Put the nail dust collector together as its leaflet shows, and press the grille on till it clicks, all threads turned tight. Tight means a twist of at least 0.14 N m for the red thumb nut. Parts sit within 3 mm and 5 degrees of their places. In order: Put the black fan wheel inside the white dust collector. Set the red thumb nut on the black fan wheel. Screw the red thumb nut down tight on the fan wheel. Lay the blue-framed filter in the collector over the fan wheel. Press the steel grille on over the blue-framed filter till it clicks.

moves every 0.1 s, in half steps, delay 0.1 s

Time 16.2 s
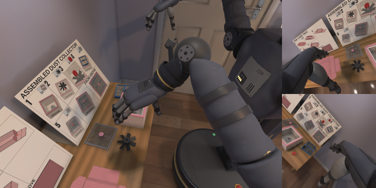C544 R524574440500600500400500491096t515488623i521606624m504606625r487607622l472604602e608529498 L501590326500600500600500509096t515512623i521394624m504394625r487393622l472396602e566577267

hold
Lm500502500
Li498500500m500519499r500511501l500502501
Li496500500m500544485r500542494l502524507
Li495500500m501555462r502563467l506554496
Lm502541456r503551448l507561468
Li498500500m502518469l504537454
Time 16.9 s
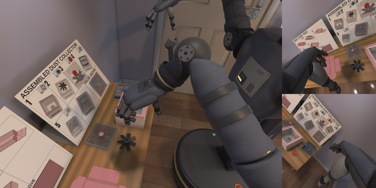C544 R524574440500600500400500491096t515488623i521606624m504606625r487607622l472604602e608529498 L501590326500600500600500509073t515512623i516395624m505452591r489457591l477450598e566577267

Lm501504487l502511463
Lm500501494l500500484
Lt500499500i500501500m500500495r500499495l501500495
L498516504500506500500t500491501i500509501m500500497l500500498
L493538511500516500500t500487501i500511501
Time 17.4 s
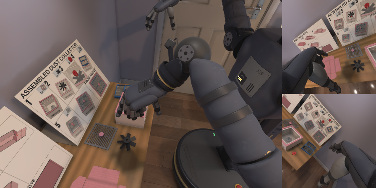C544 R525574440500600500400500491096t515488623i521606624m504606625r487607622l472604602e608529498 L501591327500600500600500508067t515509624i516398625m506456575r490460567l479461560e566577267

L489560516500524500500t500485501i500515501
L486574520500530500500t500487500i500514500
L485582521500532500500t500487500i500513500
L483582522501532502500t500487500i500512500
L483582522501532502500t500490500i500508500m500500499r500500499l500500499
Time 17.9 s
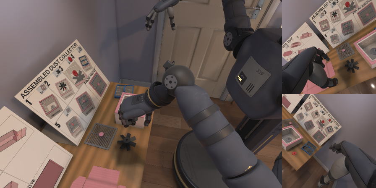C544 R524574440500600500400500491096t515488623i521606624m504606625r487607622l472604602e608530498 L497611332500600500598500481035t515488624i516420625m506456575r490460566l479461560e567589266

L486582523500534500500t501472495i502526495m500500497r500500497l500499498e504538502
L486582523500534500500t500498500i500501500m501500500r499500500l501500500e504532502
L486580523502532499500t501488498i501512498m500500499r500500499l501500500
L484580524503532501500t499512502i498488502m500500502r500500501l500500501
L484582524501532502500r500500501
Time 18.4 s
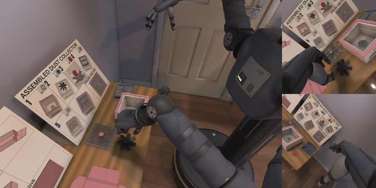C544 R524574440500600500400500491096t515488623i521606624m504606625r487607622l472604602e608530498 L493633338500600500587500451013t516473623i516434624m506457573r490460565l479461559e567599268

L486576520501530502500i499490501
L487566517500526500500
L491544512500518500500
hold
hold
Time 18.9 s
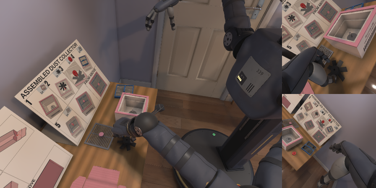C544 R524574440500600500400500491096t515488623i521606624m504606625r487607622l472604602e608530498 L490647342500600500576500435027t515482625i515424625m506457574r490460566l478461559e566605272

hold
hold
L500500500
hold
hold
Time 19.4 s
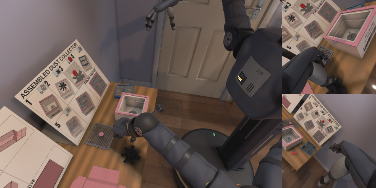C544 R524574440500600500400500491096t515488623i521606624m504606625r487607622l472604602e608530498 L490647342500600500576500435027t515482625i515424625m506457574r490460566l478461559e566605272

hold
L508500479
L516500453500502500500
L523500427
L529500417
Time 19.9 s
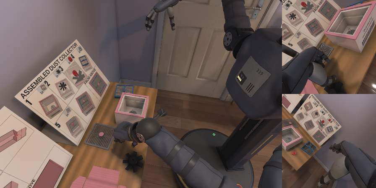C544 R524574440500600500400500491096t515488623i521606624m504606625r487607622l472604602e608530498 L493647333500600500576500435027t515482625i515424625m506457575r490460566l478461559e572605266

L524500424e546486453
L519500444
L510498470
L504500491
hold
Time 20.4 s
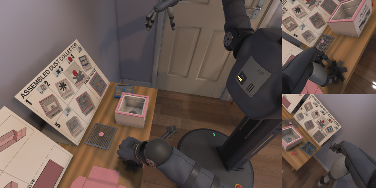C544 R524574440500600500400500491096t515488623i521606624m504606625r487607622l472604602e608530498 L497647321500600500576500434027t515482625i515424625m506457575r490460566l478461559e580603259

hold
L500512500
L500524500498500501500
L500530500
L500528500t501494500i500504500
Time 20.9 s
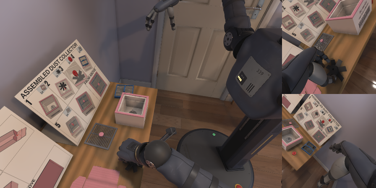C544 R524574440500600500400500491096t515488623i521606624m504606625r487607622l472604602e608530498 L497651321500600499576500435027t515482625i515424625m506457575r490460566l478461559e580605259

L500518500
L500508500t500494500i500504500
Lt500495500i500504500
Lt500496500i500504500
Lt500496500i500504500
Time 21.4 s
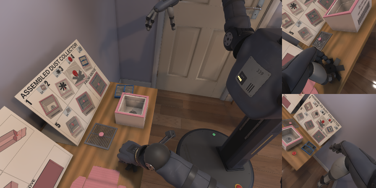C544 R524574440500600500400500491096t515488623i521606624m504606625r487607622l472604602e608529498 L497654321500600500576500434017t515475625i515429625m506457574r490460566l478461559e580606259

Lt500500499i500504500
Lt500501500i500504500
Li500505500
L500498500i500505500
L500480500t500499500i500501500
L500456500t500493499i500504499m500500499r500500499
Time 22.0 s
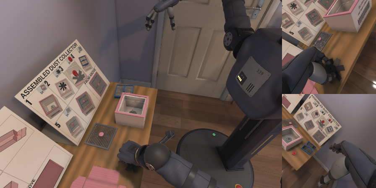C544 R524574440500600500400500491096t515488623i521606624m504606625r487607622l472604602e608530498 L497653321500600499576500435015t515476625i515435626m506457575r490460566l478461559e580605259

L500426500t501488497i501508497m500500497r500500497l501500497
L500406504t501487497i501511497
L499402524m500500497r500500497
L499416548i502512497m500500497r500500497l501499498
L498442574m500500497l501499498e456474532
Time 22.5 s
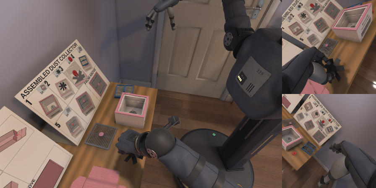C544 R525574440500600500400500491096t515488623i521606624m504606625r487607622l472604602e608529498 L497632324499600500576500435013t515473624i515435625m507456571r490460563l479461556e575598260

L495470592t501488497i502511497m500500497r500500497l500500498e452484541
L496492601m500500497r500500497l500500498
L496504605
L498508604m500500497r500499497l500499498
L497508603
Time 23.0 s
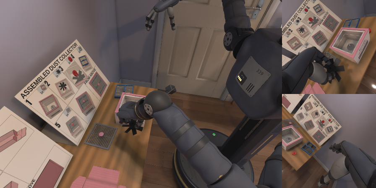C544 R524574440500600500400500491096t515488623i521606624m504606625r487607622l472604602e608529498 L496627350500600499576500435012t515473624i516435625m507456567r490460559l479460553e561596275

L497506603m500500497l500499498
L497506603e459494572
L498506588m500499498r500499499l500499499
L498504569
L500502538
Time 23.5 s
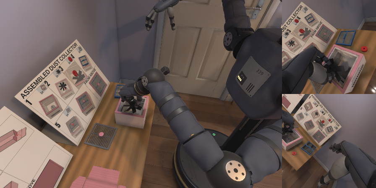C544 R524574440500600500400500491096t515488623i521606624m504606625r487607622l472604602e608529498 L495629375500600499576499435013t515473624i516435625m507456563r490459556l478458551e551596293

L500500512r499498499
hold
hold
L500516500501498502500
L500532500503496501500
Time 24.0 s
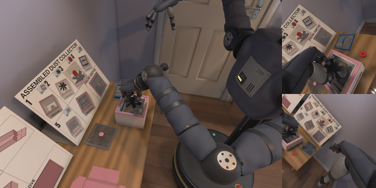C544 R524574440500600500400500491096t515488623i521606624m504606625r487607622l472604602e608529498 L494629379499600500576500435013t515473624i516435625m507455563r490457556l478458551e551597294

L501548497503496501500
L498552497504496502500
L499544498
L500530500501498502500
L500522500
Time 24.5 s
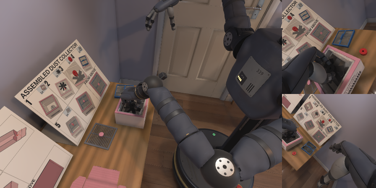C544 R524574440500600500400500491096t515488623i521606624m504606625r487607622l472604602e608530498 L494640378498600502578502437013t515473624i516435625m507455563r490457556l478458551e553603293

L502518499
L502510499
hold
hold
L500510500
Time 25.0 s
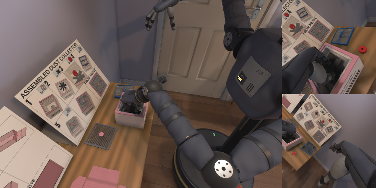C544 R524574440500600500400500491096t515488623i521606624m504606625r487607622l472604602e608530498 L494644378498600502578503438013t515473624i516435625m507455563r490457556l478458551e554605293

L500520500
L500524500
L500524500
L500516500
L500508500t502491498i501508498
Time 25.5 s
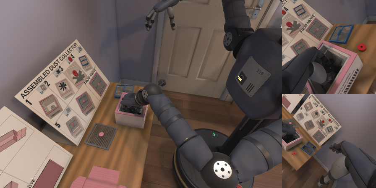C544 R524574440500600500400500491096t515488623i521606624m504606625r487607622l472604602e608530498 L494649378498600502578503438013t515473624i516435625m507455563r490457556l478458551e555608293

Lt500497499i500503499
L500498500t500501500i500499500
Lt500502500i500498500
Lt500503500i500497500
Lt500504500i500496500
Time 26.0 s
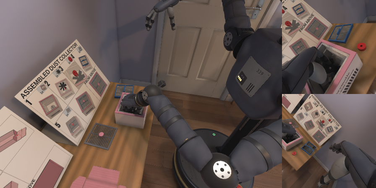C544 R524574440500600500400500491096t515488623i521606624m504606625r487607622l472604602e608530498 L494650378498600502578503438016t515475624i515433625m507455563r490457556l478458551e555608293

Lt500504500i500495500m500501505r500502504l501502503
Lm500501506l501503504
Lm500500506r500502507l500501504
Ri499500500m500490500r500497501 Lm500500506r500500504l500501502
Ri497500500m500466493r500476499l501488505 Lm500500505r500500502l500500502
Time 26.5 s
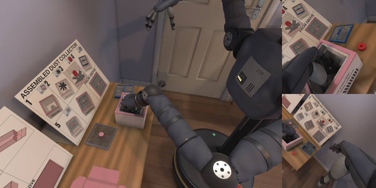C544 R524574440500600500400500491096t515488623i521606624m504606625r487607622l472604602e608529498 L494650379498600502578503438022t515479624i515428625m507456569r490459561l478460555e555608293

Ri495500500m501445471r501442481l505457504 Lm500500504r500500502
Ri495500500m502451457r502440455l507437480 Lr500500502l501500502
Rm501473462r503463450l505450456 Lr500500502
Rm501492480r501489467l503478458 Lr500500502l501500502
Rm501498492r501499489 Ll500500502
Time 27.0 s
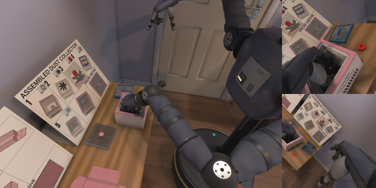C544 R524574440500600500400500491072t515488623i515605624m505545585r489540581l478540585e608530498 L494650379498600502578503438023t515479624i515427625m507456574r490459564l479461557e555608293

Rm501500495r500500498l500502493
Rm500500496r500500498l500501496 Lr500501501
Rt500503501i500492502r500501496l500501497 L500498500
Rt500511502i500483502 L500480500
Rt500511501i500484501 L500456500499500498500
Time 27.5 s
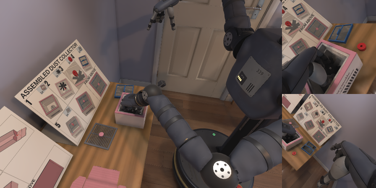C544 R524574440500600500400500491068t515489623i515601625m506543575r490540567l479539560e608530498 L494649378498600502578503438023t515479624i515427625m507456574r490460566l478461559e554607293

Rt500512500i500489500 L499428498e485456502
Rt500510500i500490500 L496410493498500497500e484444500
Rt500511500i500488500 L477422470
Rt500512500i500489500 L456448443499502498500
Rt500510500i500495500 L443474422
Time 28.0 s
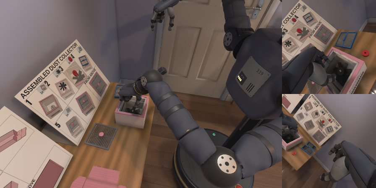C544 R525574440500600500400500491041t515506625i515581626m506543575r490540566l479539560e608530498 L492632376499600501578501438023t515479624i515427625m507456574r490460566l478461559e552598292

Rt500510500i500496500 L436490415
Rt500509499i501487498m500500499r500500499l500500499 L436498415
Rt500499500i500498500m500501500l501500500 L436500415500502500500
Rt500505499i500495499 L436500415
Rt500501500i499505500m500500501 L436498415
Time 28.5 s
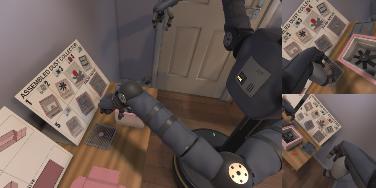C544 R524574440500600500400500491023t515519624i516570625m506544574r490540566l479539559e608530498 L474628351501600501577500436023t515479624i515427625m507456574r490460566l478461559e554595287

Rt500502500 L436498415498502501500
L437498417
L444500424
L452500438
L473498463
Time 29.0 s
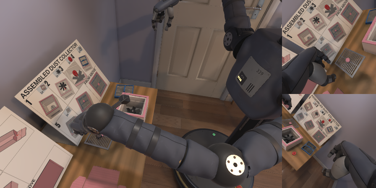C544 R524574440500600500400500491022t515521624i515573625m506543575r490540566l479539560e608530498 L458628329501600500576500435023t515479624i515427625m507456574r490460566l478461559e550590295

L490500487
hold
hold
hold
R500500504
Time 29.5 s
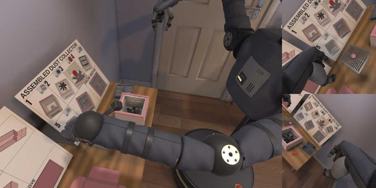C544 R524574440500600500400500491022t515521624i515573625m506543575r490540566l479539560e608530498 L456628326500600500576500435023t515479624i515427625m507456574r490460566l478461559e549590296

R499502514498504501500
R499504529497508502500
R498510543496512500500
R497516556493514500500
R497524565491516501500
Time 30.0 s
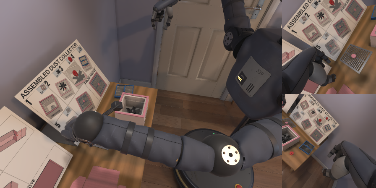C544 R524575446499600498400499496022t515521624i515573625m506543575r490540566l479539560e609534501 L456628326500600500576500435023t515479624i515427625m507456574r490460566l478461559e549590296

R498532569489518502500
R498546569490520499500
R496558563488518496500
R494570551487516494500
R489580532487512494500e487600529
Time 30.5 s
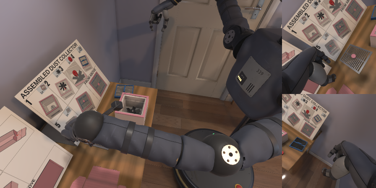C544 R523587464499599486401502514022t515521624i515573625m506543575r490540566l479539560e613558514 L456628326500600500576500435023t515479624i515427625m507456574r490460566l478461559e549590296

R486588511487508494500e473608521
R480590486489504493500e457608514
R477588462492498491500e443606502
R474582438495492491500e428600490
R471576419499488494500e418588477
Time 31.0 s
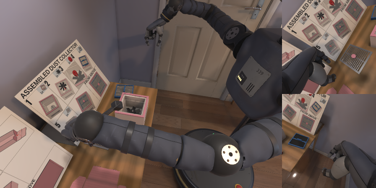C544 R518611461506597475402511517022t515521624i515573625m506543575r490540566l479539560e600586515 L456628326500600500576500435023t515479624i515427625m507456574r490460566l478461559e549589296

R469560404502484496500e406570466
R473548395506482499500e404554458
R477534390509480504500e407540451
R483524388510480505500e408524446
R489514394514480508500e414514445
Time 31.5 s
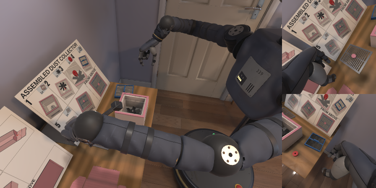C544 R511624434511598481401511501022t515521624i515573625m506543575r490540566l479539560e575600503 L455628326500600500576500435023t515479624i515427625m507456574r490460566l478461559e549590296

R493508404515480509500e423508444 L502500499
R494502414513482511500e434494449
R497500427513484511500e444490455
R501498441512488509500e454490460
R502496454510490508500e466490467
